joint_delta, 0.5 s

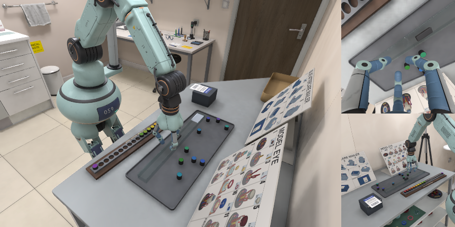R joints 9 37 96 2 41 -34, 513 -80 87, 0 0 -100, 92 40 0, 37, tips 0 -26 147, 23 13 147, -23 14 146. Torso joints 300. Base. Camera 798 -527 604, -44 69 -58, 84 55 2

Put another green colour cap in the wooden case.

R497526447497528297501t500500500i500500500m500500500 B500500500
